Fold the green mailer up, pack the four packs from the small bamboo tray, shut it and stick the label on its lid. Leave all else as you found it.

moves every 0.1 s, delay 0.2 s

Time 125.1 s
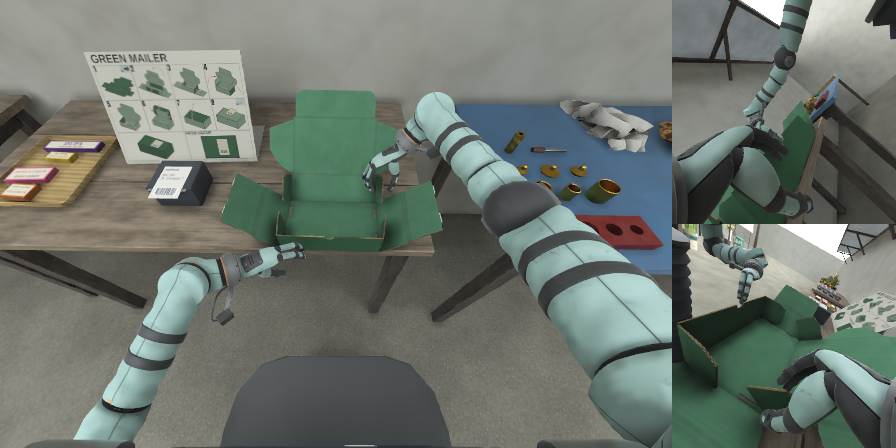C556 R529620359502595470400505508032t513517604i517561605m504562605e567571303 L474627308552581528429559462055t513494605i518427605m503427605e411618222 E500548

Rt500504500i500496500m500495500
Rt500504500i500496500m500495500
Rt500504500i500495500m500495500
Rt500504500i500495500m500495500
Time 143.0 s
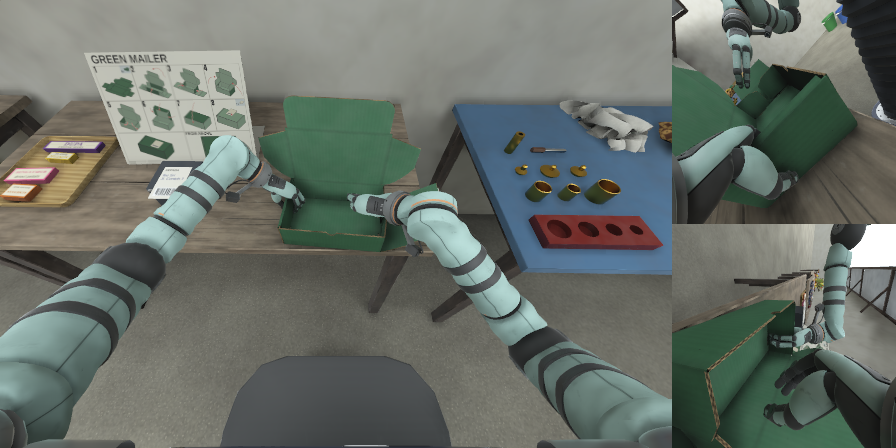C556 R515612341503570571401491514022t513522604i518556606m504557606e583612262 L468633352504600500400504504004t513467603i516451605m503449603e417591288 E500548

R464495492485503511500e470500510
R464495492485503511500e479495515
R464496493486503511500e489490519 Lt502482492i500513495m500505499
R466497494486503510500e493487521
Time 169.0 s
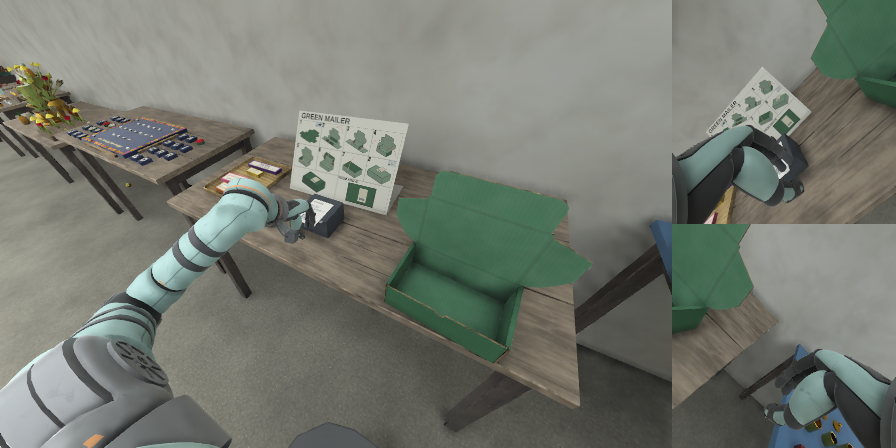C543 R621600268508599512556486582022t513522604i518557605m504557605e620567171 L474600354507599512455514412022t512478604i518444606m503443605e402595300 E531536

L483508507498497501500t500502500i500498500m500498500
L466518514496493502500t500508500i500492500m500492500
L460521516496492502500t500513500i500487500m500487500
L460521516496493502500t500517500i500483500m500483500e492506483
L461521516496493502500t500517500i500484500m500484500e495507486
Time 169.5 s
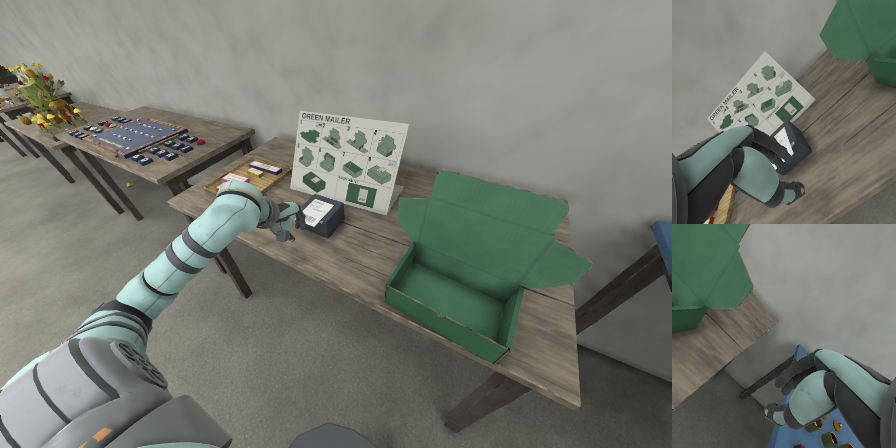C543 R621600268508599512556486582022t513522604i518557605m504557605e620567171 L465605358504600509461510409030t512482604i518439606m503439605e399595296 E531536

L462520516496493502500
L461520517497493502500
L464519515497493502500
L478511508
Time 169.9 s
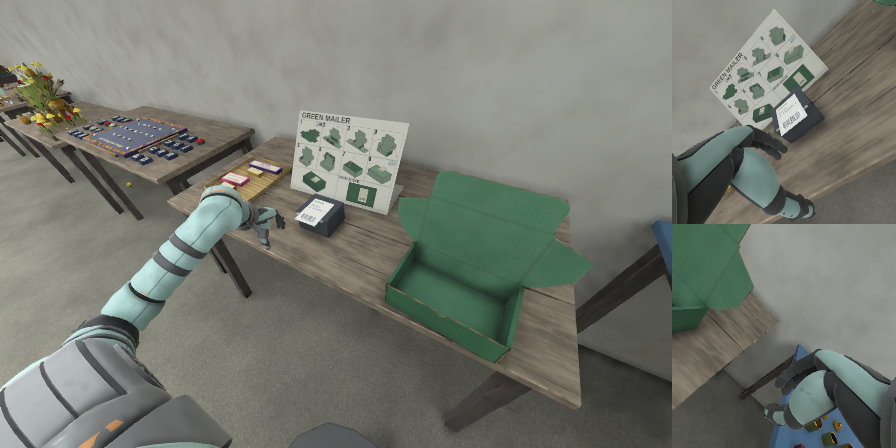C543 R621600268508599512556486582022t513522604i518557605m504557605e620567171 L447615366501600502470503405065t512499605i518422606m503422606e395597290 E531536

L493502502
L499499499500499500500
L500498499
hold
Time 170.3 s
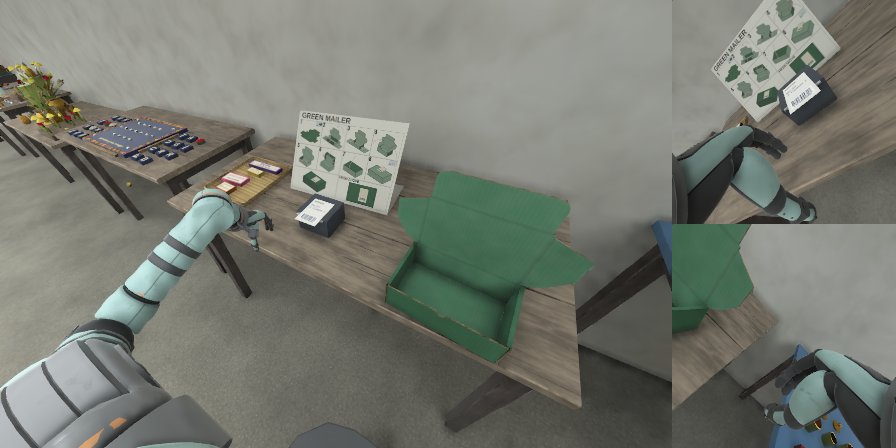C543 R621599268508599512556486582022t513522604i518557605m504557605e621567171 L440620369500600500475500403067t512501604i518421606m503421605e394597288 E531536

hold
hold
L500498499
L501498499
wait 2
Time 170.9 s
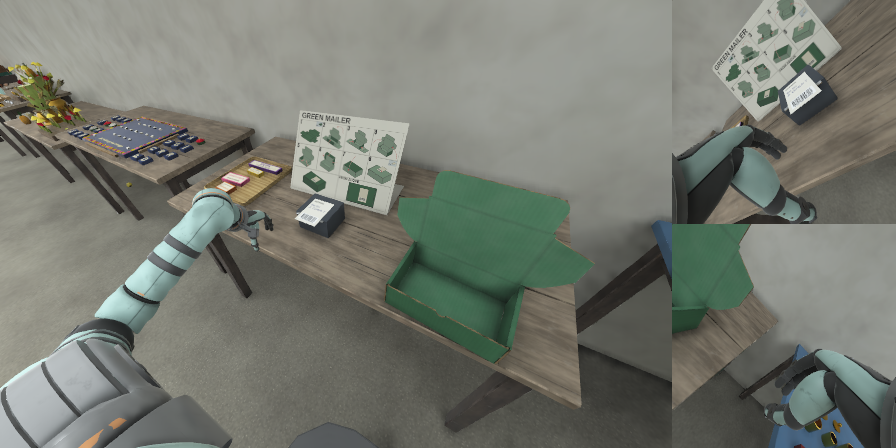C543 R621600268508599512556486582022t513522604i518557605m504557605e621567171 L440619369500600500476500403067t512501604i518421606m503421605e394597288 E531536

hold
B500502500
B500506498
B501513496
B502520495
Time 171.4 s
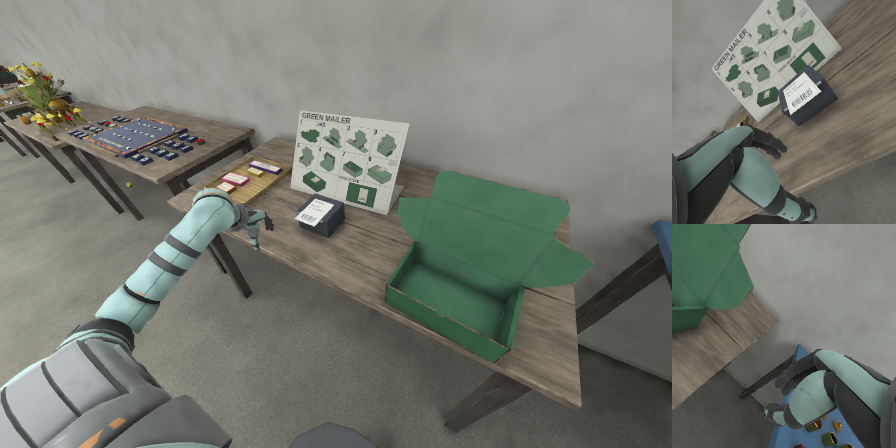C543 R621600268508599512556486582022t513522604i518557605m504557605e620567171 L440619369500600500476500403067t512501604i518421606m503421605e394597288 E531536

B503527494
B503534492
B504540490
L498499499 B505545489
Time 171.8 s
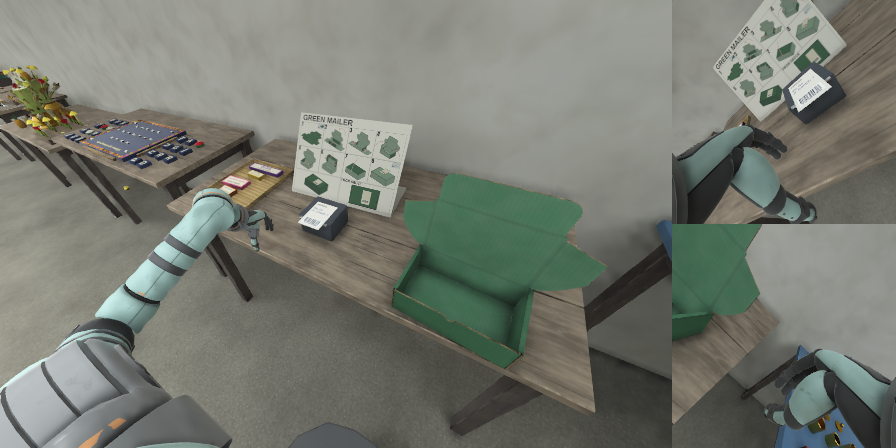C543 R620600268508599512556486582022t513522604i518557605m504557605e620567171 L439619369500600500476500403067t512501604i518421606m503421605e393597289 E531536

B505550488
B505554487
B506558486
B507562485
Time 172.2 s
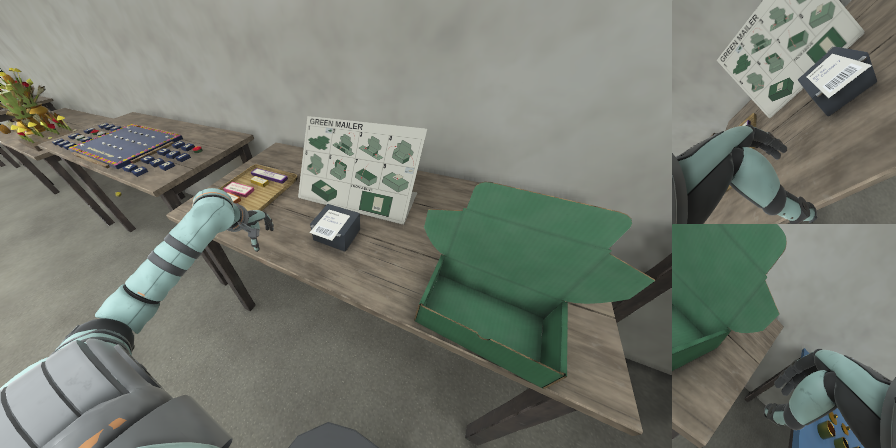C543 R621600268508599512556486582022t513522604i518557605m504557605e620567171 L440619369500600500476500403067t512501604i518421606m503421605e394597288 E531536

B507566484
B507568483
B507569483
B507570483
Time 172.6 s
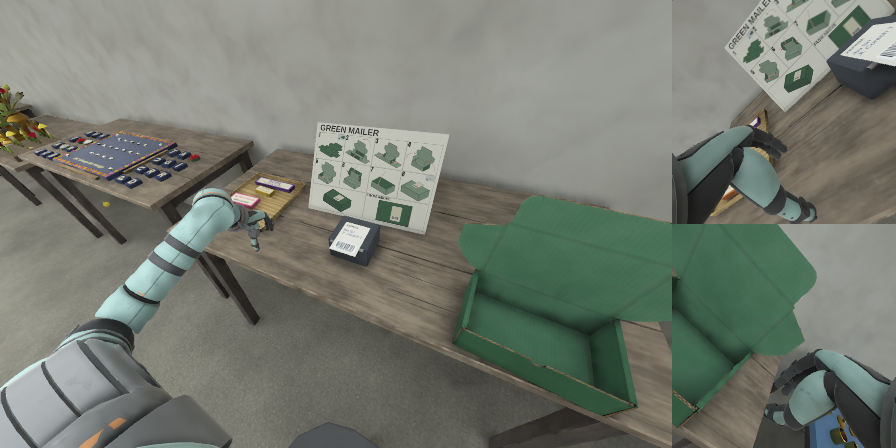C543 R621600268508599512556486582022t513522604i518557605m504557605e620567171 L440619369500600500476500403067t512501604i518421606m503421605e394597288 E531536

B507570483
B508569483
B508568483
B507566484
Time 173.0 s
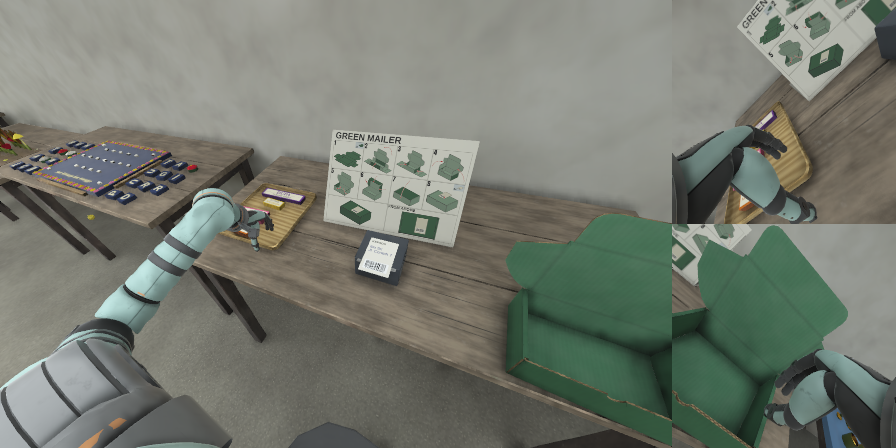C543 R621599268508599512556486582022t513522604i518557605m504557605e621567171 L440619369500600500476500403067t512501604i518421606m503421605e394597288 E531536

B506563485
B506561485
B506557486
B505552487
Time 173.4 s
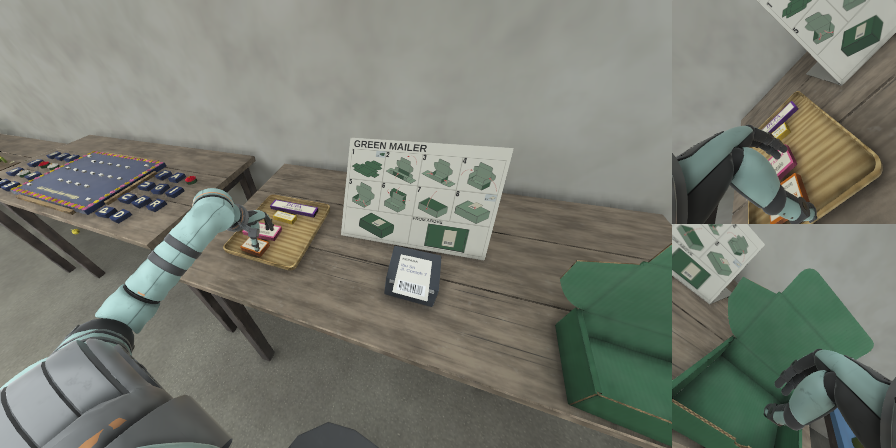C543 R621599268508599512556486582022t513522604i518557605m504557605e621567170 L440620369500600500476500403067t512501604i518421606m503421605e395597287 E531536

B505547488
B505541490
B504536491
B502530493
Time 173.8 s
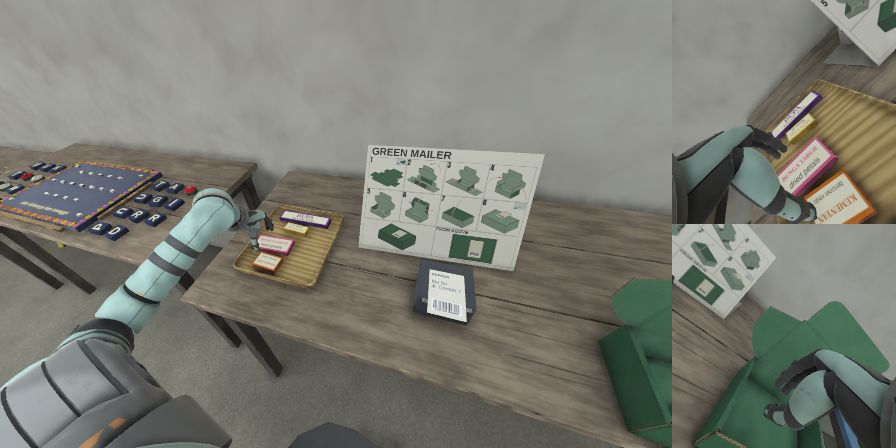C543 R621599268508599512556486582022t513522604i518557605m504557605e621567170 L440620369500600500476500403067t512501604i518421606m503421605e395597287 E531536

B502523494
B502516496
B501510498
hold
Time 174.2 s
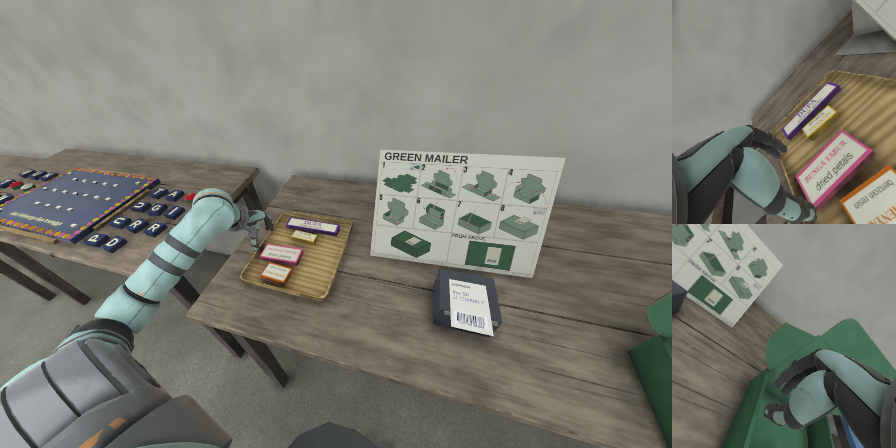C543 R621599267508599512556486582022t513522604i518557605m504557605e621567170 L440620369500600500476500403067t512501604i518421606m503421605e395597287 E531536

hold
hold
hold
hold
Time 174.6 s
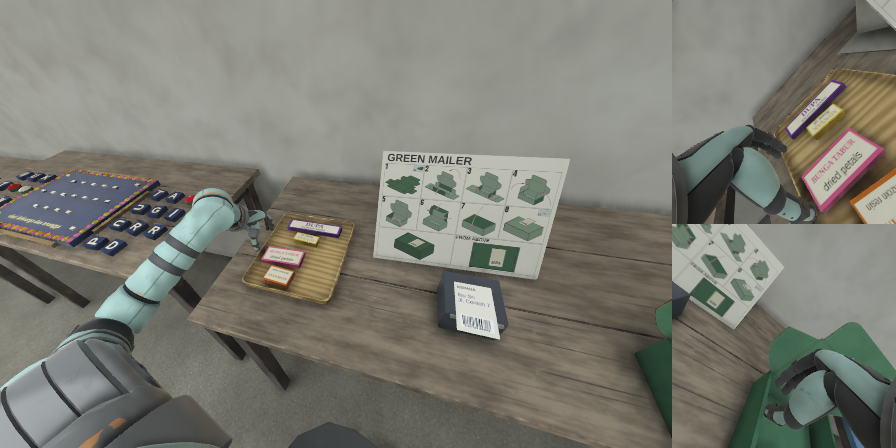C543 R621600268508599512556486582022t513522604i518557605m504557605e621567170 L440619369500600500476500403067t512501604i518421606m503421605e394597288 E531536

L501514500
L504528500
L505528500500499500500
L503523500
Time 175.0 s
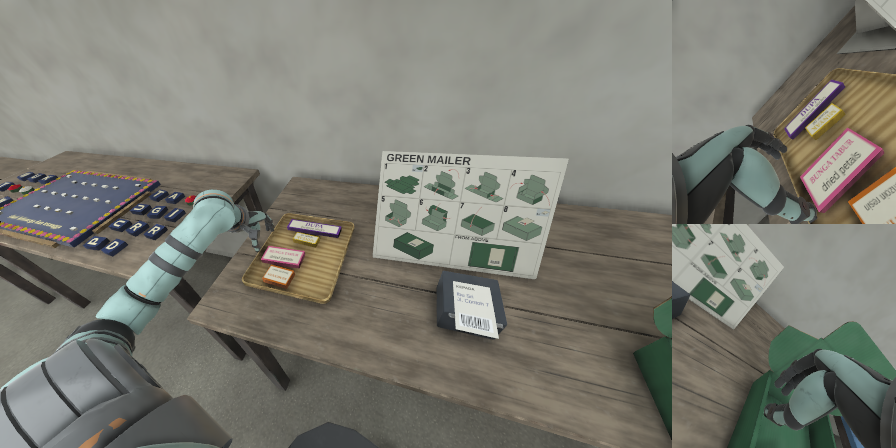C543 R621600268508599512556486582022t513522604i518557605m504557605e621567171 L440622369500600500476500403067t512501604i518421606m503421605e395598287 E531536

L501518499
L500514499
L500512499
L500511499
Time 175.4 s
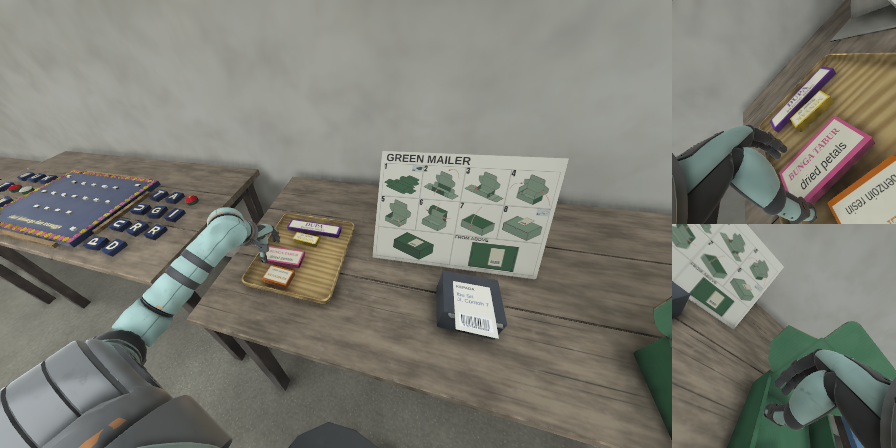C543 R621600268508599512556486582022t513522604i518557605m504557605e620567171 L441633369500600500476500403067t512501604i518421606m503421605e398603285 E531536

L499506499
hold
hold
hold
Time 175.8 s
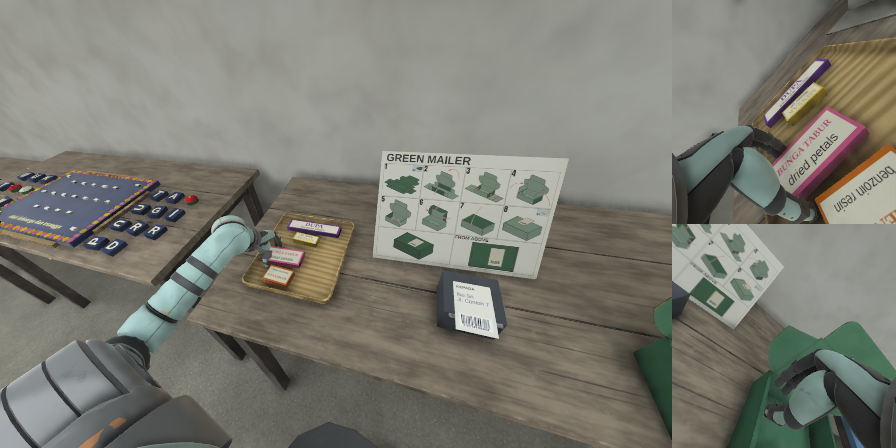C543 R621600268508599512556486582022t513522604i518557605m504557605e620567171 L442638369500600500476500403067t512501604i518421606m503421605e399605283 E531536

Lt500495500i500503500m500505500
hold
Lt500495500
Lt500495500i500503500m500505500
Lt500495500m500505500
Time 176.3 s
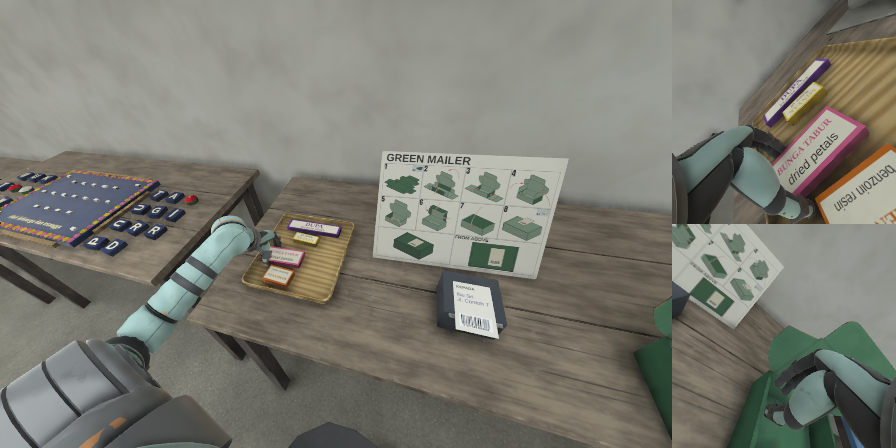C543 R621600268508599512556486582022t513522604i518557605m504557605e620567171 L441638369500600500476500403060t512497604i518424606m503425605e399605283 E531536

Lt500495500i500503500m500505500
Lt500499500i500503500m500502500
Lt500501500m500500499
Li500503500
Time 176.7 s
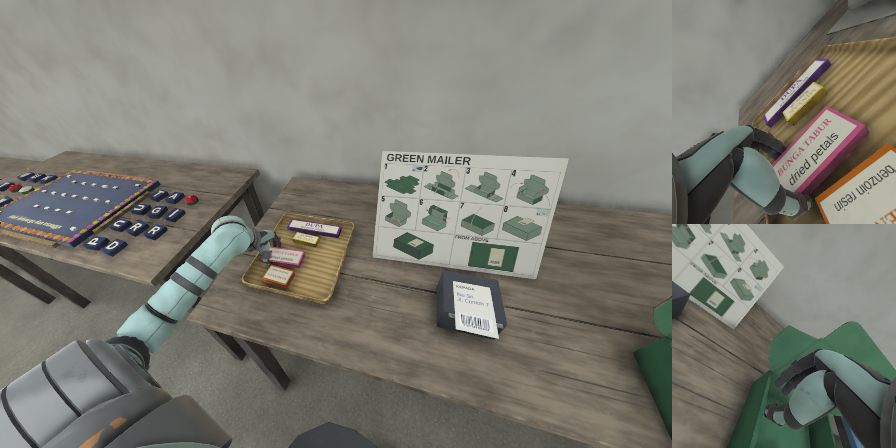C543 R621600268508599512556486582022t513522604i518557605m504557605e620567171 L441638369500600500476500403054t513494604i518426606m503429606e399605283 E531536

Li500503500
hold
Lt500498500i500499499
Lt500493500i500501499m500502500
Lt501489500i500504500m500503500
Lt501488500i500507500m500504500
